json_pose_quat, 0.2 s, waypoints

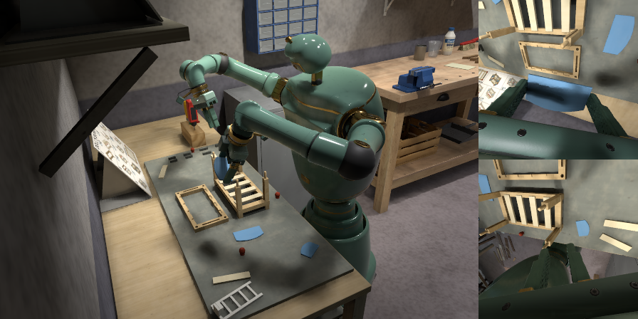R 462 -180 244, -19 32 -93, 21 -91 -36, 27. L 545 133 237, 24 -40 -88, 27 90 -34, 91. Base. Camera 852 991 763, -33 -81 -48, -91 41 -7
{"right": {"position": [0.462, -0.180, 0.244], "rotation": [0.175, -0.974, -0.122, 0.074], "gripper": 0.027}, "left": {"position": [0.545, 0.133, 0.237], "rotation": [0.147, 0.109, 0.964, -0.192], "gripper": 0.091}, "base": [0.000, 0.000, 0.000]}

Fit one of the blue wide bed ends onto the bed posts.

{"right": {"position": [0.464, -0.120, 0.265], "rotation": [0.264, -0.944, -0.175, 0.092]}, "left": {"position": [0.506, 0.091, 0.238], "rotation": [0.206, 0.245, 0.924, -0.208], "gripper": 0.081}}
